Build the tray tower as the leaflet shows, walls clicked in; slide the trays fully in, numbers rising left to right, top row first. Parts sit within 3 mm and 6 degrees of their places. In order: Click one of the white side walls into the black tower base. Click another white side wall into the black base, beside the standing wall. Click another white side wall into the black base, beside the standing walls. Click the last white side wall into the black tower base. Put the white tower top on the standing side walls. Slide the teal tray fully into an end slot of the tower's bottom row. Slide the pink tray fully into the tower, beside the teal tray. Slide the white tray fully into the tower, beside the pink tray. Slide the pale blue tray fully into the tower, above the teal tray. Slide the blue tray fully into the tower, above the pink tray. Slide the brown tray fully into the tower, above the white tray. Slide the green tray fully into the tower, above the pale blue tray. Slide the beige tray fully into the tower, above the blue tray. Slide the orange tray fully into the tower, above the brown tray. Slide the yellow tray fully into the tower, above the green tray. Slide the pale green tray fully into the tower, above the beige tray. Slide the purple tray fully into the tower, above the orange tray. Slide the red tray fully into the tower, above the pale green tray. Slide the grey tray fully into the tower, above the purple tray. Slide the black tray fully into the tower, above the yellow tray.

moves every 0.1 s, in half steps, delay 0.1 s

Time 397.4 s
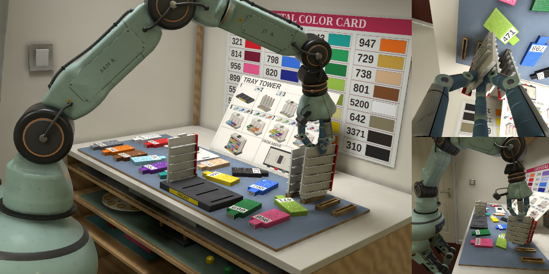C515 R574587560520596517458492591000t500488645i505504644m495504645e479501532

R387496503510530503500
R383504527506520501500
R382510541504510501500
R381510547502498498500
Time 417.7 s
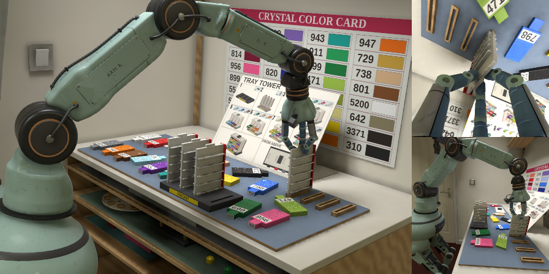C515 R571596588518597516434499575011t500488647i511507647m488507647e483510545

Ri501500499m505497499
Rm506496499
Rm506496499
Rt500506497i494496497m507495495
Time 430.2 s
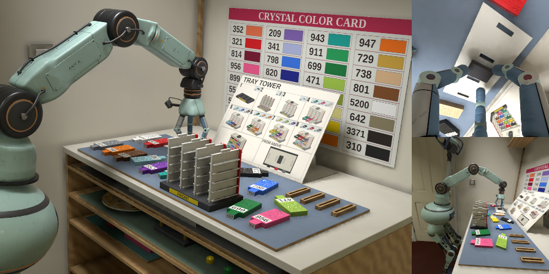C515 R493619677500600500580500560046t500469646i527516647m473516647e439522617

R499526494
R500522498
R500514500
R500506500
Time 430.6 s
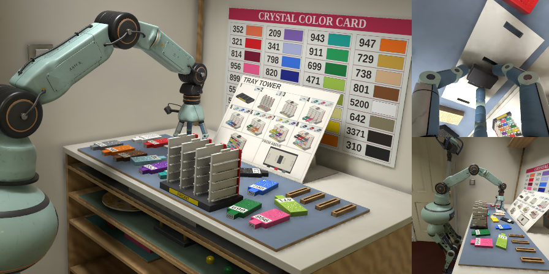C515 R492624675500600499580500560046t500469646i527516647m473516647e440523617

R500502500
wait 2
Rt500505500i496497500m504497500
hold
Rt500505500i496497500m504497500
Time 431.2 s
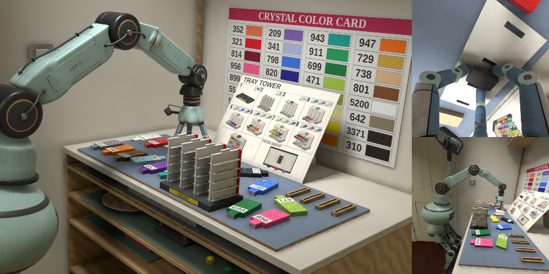C515 R492625675500600499580500560044t500471646i526515647m474516647e440524617

Rt500499500i496498500m504497500
Ri496498500m504497500
Ri495498500m502499500
Rt500512496i487493494m513493494
Rt500524490i474486484m526486484
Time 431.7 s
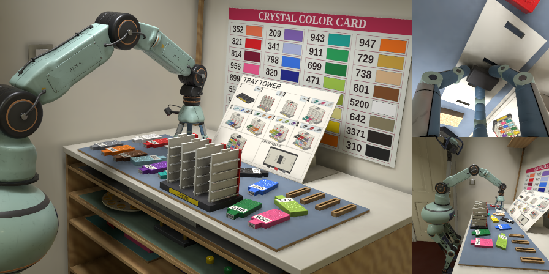C515 R492625676500600499580500560036t500472647i521512647m478512647e440524617

Rt500526488i470483479m531483479
hold
R500496500t500524488i470483479m531483479
R500490500
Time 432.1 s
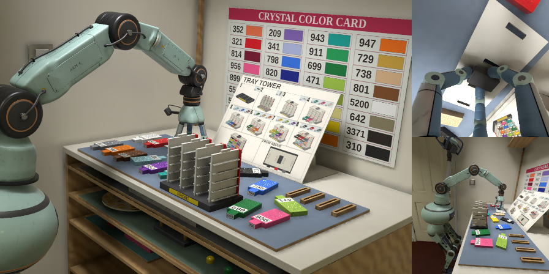C515 R492625675500600499580500560030t500476646i519511646m480511646e440524617

R503478494t500524487i469483478m532483478
R504466482t500525487i468483478
R511456461i468482477m533482477
R519448436t500526486i467481475m534481475
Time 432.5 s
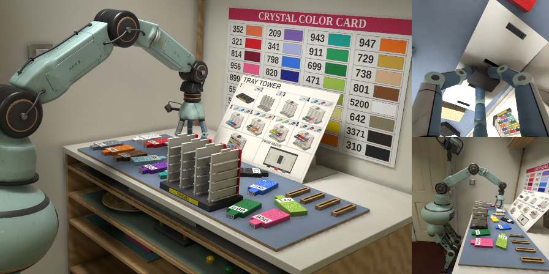C515 R493620674500600500580500561030t500477645i519511646m480511646e439521616

R526444415
R528444399500498500500
R529444391500496500500
R529442389500496500500i466482476
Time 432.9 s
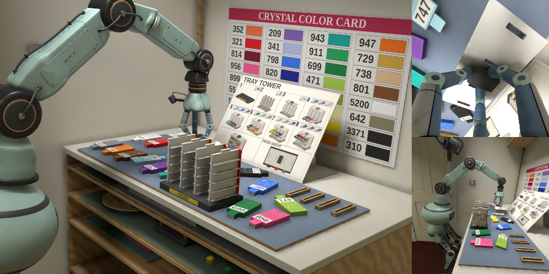C515 R498609657500600500579500561029t500477645i519511646m480511646e438509604

R529442389500494500500
R529440389498492500500
R525442388498494500500
R525446388498494500500i466482476m535482476
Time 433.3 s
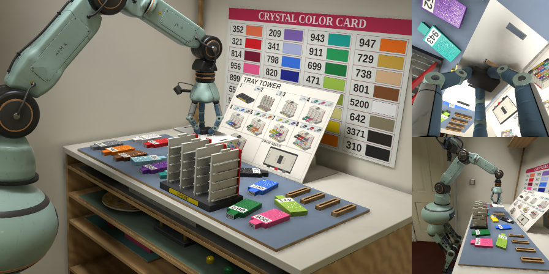C515 R504596632501600501576499565029t500477645i519511646m480511646e434499590

R525452386498494500500
R524458384
R519468388
R516476395498502500500
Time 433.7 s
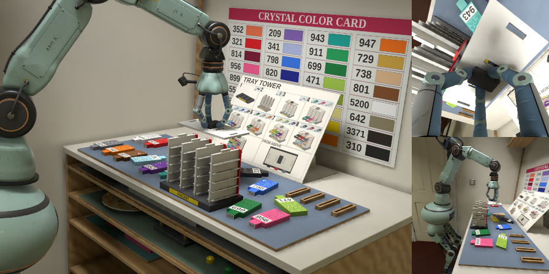C515 R509585607501600501574498567029t500477645i519511646m480511646e431493579

R516484413
R510490441
R506494469
R502496488i466483475m535483475
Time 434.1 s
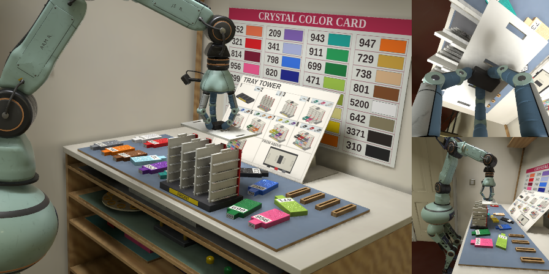C515 R512582588501600501574498567029t500477645i519511646m480511646e429491573

R500500498500502500500
hold
hold
R493502493
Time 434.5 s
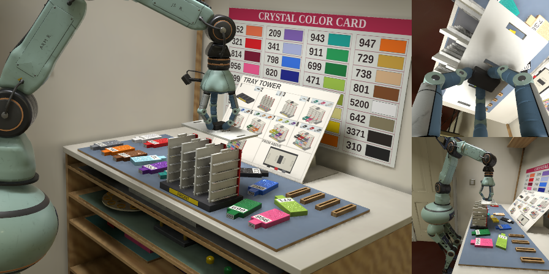C515 R512581587501600501575498566029t500478645i519511646m480512646e430490573

R484504486
R471508474500500498500
R464512465
R464512465i465484475
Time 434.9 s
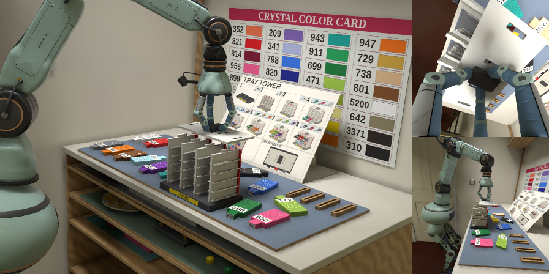C515 R509583584502600501575498566029t500478645i519511646m480512646e426489572

R469512472
R480510481
R489506490
hold
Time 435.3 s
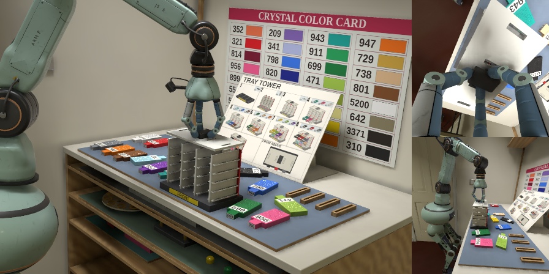C515 R502585577502600502575497566029t500478645i519512646m480512646e422486570

R498500500
hold
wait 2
R500500500498498500500
R500502500m536483475
